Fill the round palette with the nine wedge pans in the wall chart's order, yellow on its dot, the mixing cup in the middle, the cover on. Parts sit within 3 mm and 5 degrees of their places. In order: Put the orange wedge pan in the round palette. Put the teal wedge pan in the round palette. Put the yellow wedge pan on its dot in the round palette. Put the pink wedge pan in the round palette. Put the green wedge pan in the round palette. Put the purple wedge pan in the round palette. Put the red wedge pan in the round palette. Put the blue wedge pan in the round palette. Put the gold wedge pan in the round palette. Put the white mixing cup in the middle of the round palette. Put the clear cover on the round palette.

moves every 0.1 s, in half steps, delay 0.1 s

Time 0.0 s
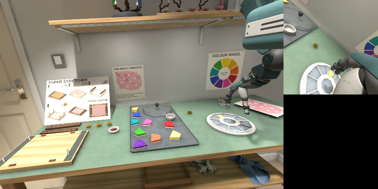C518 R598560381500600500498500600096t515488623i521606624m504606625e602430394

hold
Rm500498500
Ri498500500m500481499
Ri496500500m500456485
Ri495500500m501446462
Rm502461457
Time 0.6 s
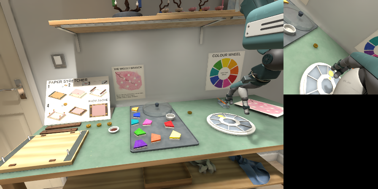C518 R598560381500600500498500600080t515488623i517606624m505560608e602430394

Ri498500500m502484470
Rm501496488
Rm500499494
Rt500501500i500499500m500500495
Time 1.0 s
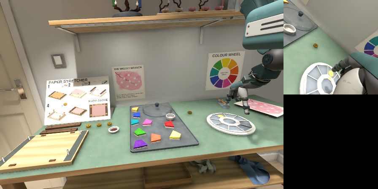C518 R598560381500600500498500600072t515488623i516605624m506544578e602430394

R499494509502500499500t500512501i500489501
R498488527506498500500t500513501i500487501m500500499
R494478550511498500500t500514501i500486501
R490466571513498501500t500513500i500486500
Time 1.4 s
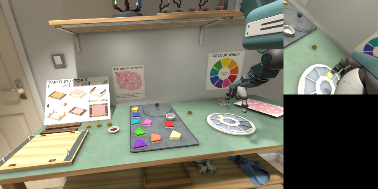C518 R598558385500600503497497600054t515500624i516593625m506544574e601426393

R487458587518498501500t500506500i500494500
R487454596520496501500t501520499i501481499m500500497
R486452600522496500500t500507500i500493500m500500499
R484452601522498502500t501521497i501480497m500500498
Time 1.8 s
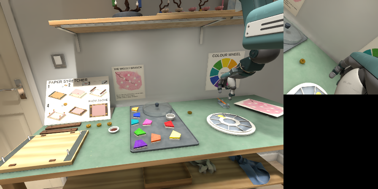C518 R595548408499598518495482598026t516518624i516574625m506544573e600414388

R484454595520498503500t499495500i499507500m500500502
R485458588518498501500
R490466571515498500500
R492476551511498500500t500495500
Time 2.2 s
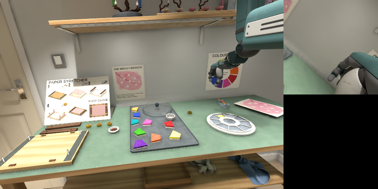C518 R592539427498595531494469595032t515514624i515580625m506544575e599409385

R495486530507500501500
R498494512504500500500
hold
hold
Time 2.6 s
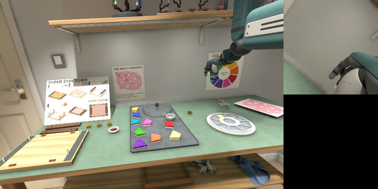C518 R592537431498594534493466594035t515512624i515581625m506544575e599409385

hold
hold
Re500500496
Re500500489
Re501498487
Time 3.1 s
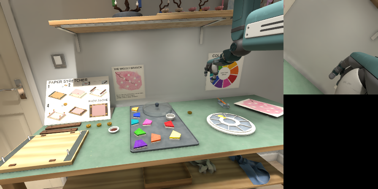C518 R592537431498594534493466594035t515512624i515581625m506544575e599409384

Re502498484
R500498500e501498480
Re502500478
R500498500e502500473
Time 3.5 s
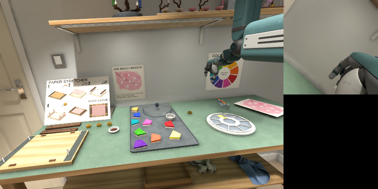C518 R592537431498594534493466594035t515512624i515581625m506544575e599409380

Re503500471
Re502502467
Re503504464
Re502504462
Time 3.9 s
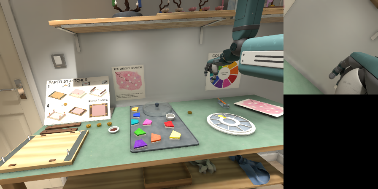C518 R592537431498594534493466594035t515512624i515581625m506544575e600410373

Re504506462
Re503506460
Re503508460
Re503510460
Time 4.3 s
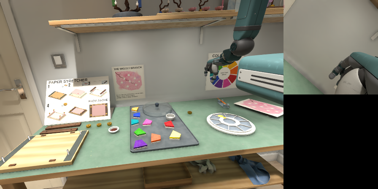C518 R592537431498594534493466594035t515512624i515581625m506544575e600412364

Re503512460
Re504512462
Re503512464
Re503512469
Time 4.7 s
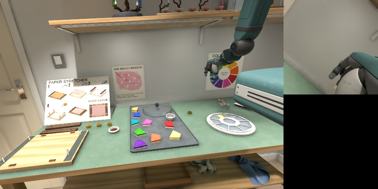C518 R592537431498594534493466594035t515512624i515581625m506544575e601414356

Re502512473
R500502500e503510480
Re500508485
hold
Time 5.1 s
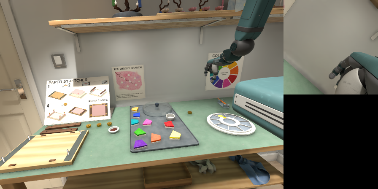C518 R592537431498594534493466594035t515512624i515581625m506544575e601416351

hold
hold
hold
hold
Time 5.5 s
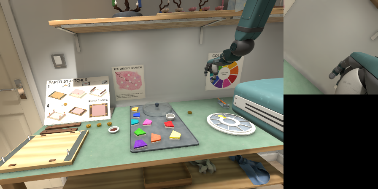C518 R592537431498594534493466594035t515512624i515581625m506544575e601417351

B498500506
B493500518
B487500532
R499498496 B482499545
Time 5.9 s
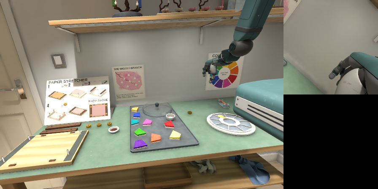C518 R585537428496594534489466593035t515512624i515581625m506544575e599417348

B479499556
R499500498 B476499563
B473498569
R499500498500500500500 B471498574
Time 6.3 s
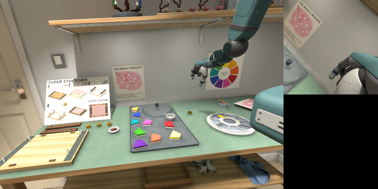C518 R562537411489594532471466589035t515512624i515581625m506544575e590417335

B471498573
B472498571
B474498566
B476499559
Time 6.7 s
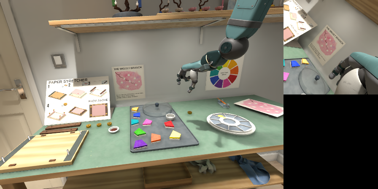C518 R537537384482594529450466580035t515512624i515581625m506544575e584417319

B480499549
B485499538
R501500502 B491499525
B496500511
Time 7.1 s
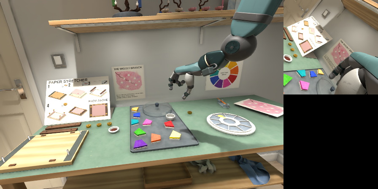C518 R530537371479594527443466575035t515512624i515581625m506544575e582417310

R501502504
hold
hold
hold
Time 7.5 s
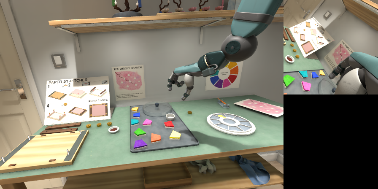C518 R530537371479594527443466574035t515512624i515581625m506544575e582417309

R491520504500496496500
R480542508502490488500
R466566511506480478500
R458582513511470468500
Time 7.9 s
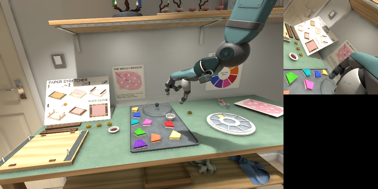C518 R526545373486595528434470569035t515512624i515581625m506544575e576422316

R455588511515462462500
R456588509519458460500
R457588506524454463500
R457590506527454465500
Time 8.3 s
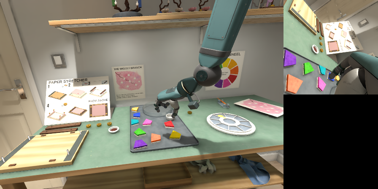C518 R516568376505591542407488536035t515512624i515581625m506544575e562436326

R460590507528458472500
R462586507527464476500
R473568502520474486500
R483548500512484493500
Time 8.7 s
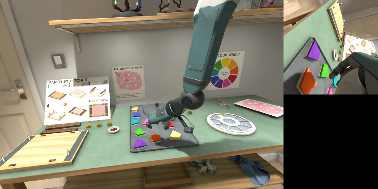C518 R509584378506581558401499512035t515512624i515581625m506544575e552453332

R491524499
R497506499502498499500
R499500498
hold
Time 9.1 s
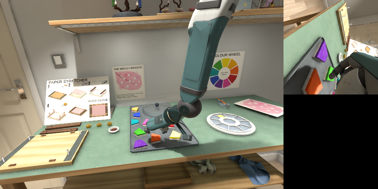C518 R509586378506580560400500510035t515512624i515581625m506544575e550456332

R500502500
R500514500502500499500
R502528499502498499500
R500532500503498501500
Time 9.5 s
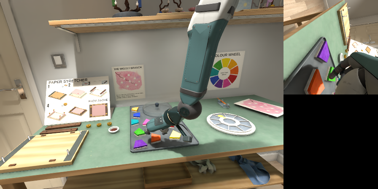C518 R509589378506580560400500509035t515512624i515581625m506544575e549459333

R500530500
R500518500
R500506500500500500500
hold
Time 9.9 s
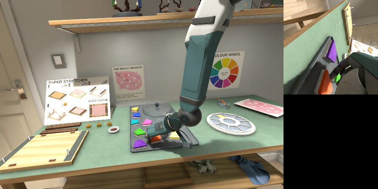C518 R509593378505579561400500509035t515512624i515581625m506544575e548463334

hold
Rt500506500i500495500
hold
Rt500506500i500495500
Rt500504500i500495500
Rt500503500i500495500
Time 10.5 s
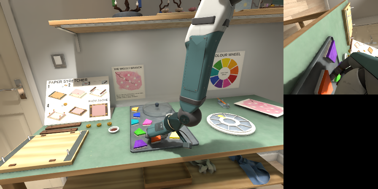C518 R509593378505579561400500509026t515518624i515575625m506544575e548463334

Rt500501500i500499500
Rt500504499i500496499m500500497
hold
R501498502490508502500t500506499i500495499m500500497
R499496507470524506500m500500497
R497494510456538509500i501495500m500500497
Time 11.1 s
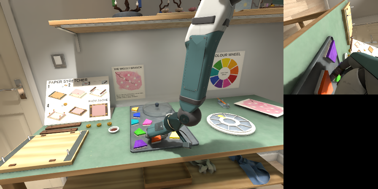C518 R509593379508585552402499517025t515519624i515574625m506544571e549461334

R499494509451548513500m500500497
R499496509453554517500
R501498508459556521500t501505500m500500498
R503498507464558523500
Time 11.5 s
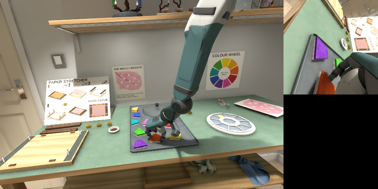C518 R509593379510598516416499554025t515519624i515574625m506544568e552459336

R505498507467560526500
R507500506471560531500
R508502503475560534500
R508502503479558539500
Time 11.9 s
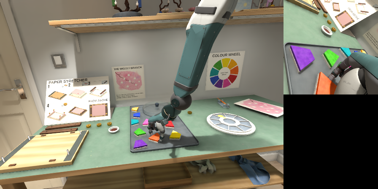C518 R509593379488599493449500586025t515519624i515574626m506544567e554459337

R510502503482556542500
R511504500484554547500
R510504498488552552500
R509506496494544554500
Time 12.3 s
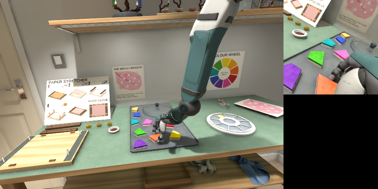C518 R509593380456589493483500599025t515519624i515574626m506544567e554463340

R509508496497536553500
R507506497499524541500
hold
R500500500500502506500
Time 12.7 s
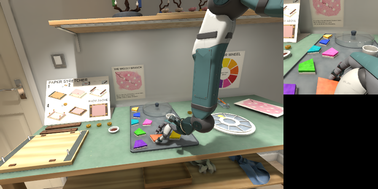C518 R510593379429570504507500600025t515519624i515574626m506544567e553471342

hold
R500502500500500500500
Rt500502500i500497500
R500500500t499500500i500500501
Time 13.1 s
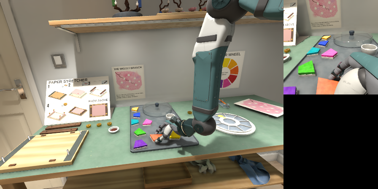C518 R510594379428569505507500600025t515519625i515575626m506544567e553472342

Rt500498500i500502500
Rt500496500i500504500
Rt500492500i500508499m500500502
Rt500494500i500506500m500500504
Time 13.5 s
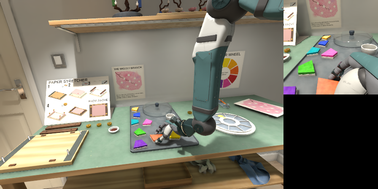C518 R510594379428569505507500600032t515515625i515579626m506544567e553472342

Rm500500505
Rm500500505
R500492500500498496500
R498478501499492487500
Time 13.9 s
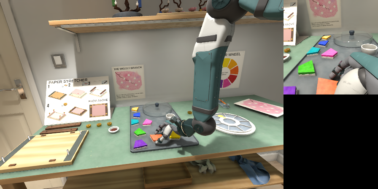C518 R510593379429570504506500600037t515511625i515583626m506544573e553471342

R494474502501482470500m500500501
R491480504503466449500
R491484504508452439500
R490486502512444439500
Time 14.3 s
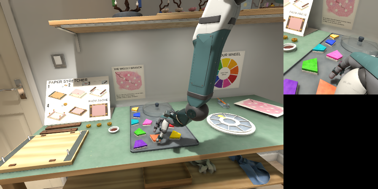C518 R509589380456590493482499598037t515511625i515583626m506544574e555459339

R491490499517438446500
R493494499522436452500
R492496497526434457500
R493500494530432462500
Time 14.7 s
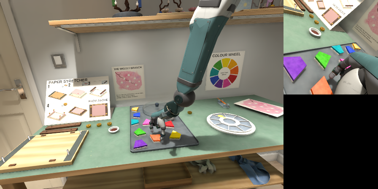C518 R509588379500600500433499574037t515511625i515583626m506544574e555455336

R494504491536432466500
R496506491540434471500
R498508490547436477500
R500510489553440481500
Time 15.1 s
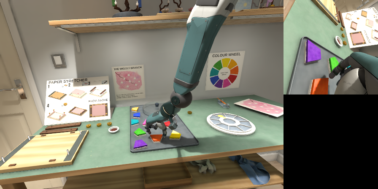C518 R509589379512594531407499538037t515511625i515583626m506544574e552456334

R503514490546452486500
R501524493531470492500
R500524496516486496500
hold
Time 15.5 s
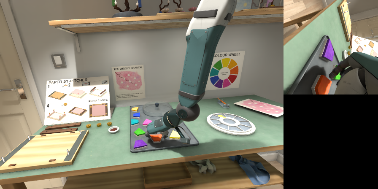C518 R509593378508583556401500513037t515511625i515583626m506544574e549461334

hold
hold
Rt500505500i500496500
hold
Ri500496500
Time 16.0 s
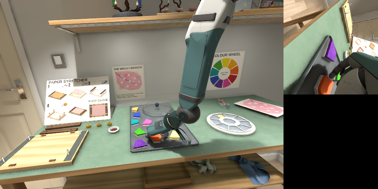C518 R509593378508583556401500513034t515513625i515581626m506544574e549462334

Rt500504500i500495500
Rt500504500i500494500
Rt500504500i500493500
Rt500502499i500496499
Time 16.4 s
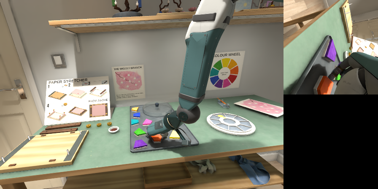C518 R509593378508583556401500513028t515517625i515576626m506544574e549462334

Rt500505499i500494499m500500497
R501500502494506502500
R500498504480518504500t500507499i500494499m500500497
R499496507470528506500m500500497
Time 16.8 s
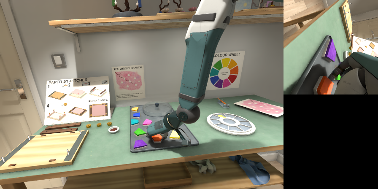C518 R509593378509585552401500517027t515517624i515575626m506544572e549461334

R499496507465536510500
R499496507468538511500t501506500i501494499m500500497
R500498504472534511500
R501500502481524507500
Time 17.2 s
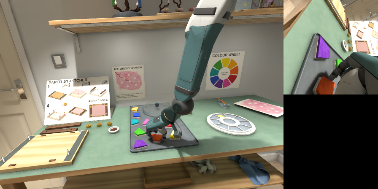C518 R509593379512596527409500542027t515517624i515574625m506544568e551459335

R501500502493512503500
hold
R500500500500500500500
hold
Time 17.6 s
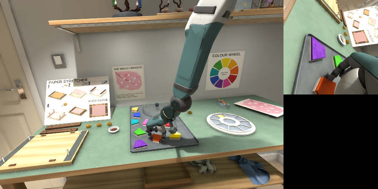C518 R509593379511597520413500549027t515517625i515574625m506544567e552458335

R500488500
R500466500
R517446506500504500500
R550436512500508500500
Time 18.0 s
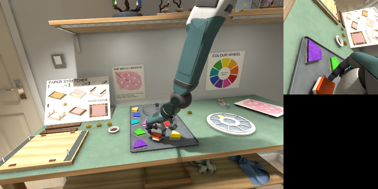C518 R512585380512597520414500551027t516517625i515574625m506544567e554453334

R578446523502514499500
R598470530500518500500
R610490532500522500500
R613498535502522499500
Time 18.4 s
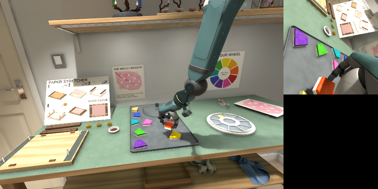C518 R530579384514597519421499561027t516517625i515574625m506544567e565444336

R613500535501522497500
R615500534499524498500
R615500534499526498500
R615500534501524497500
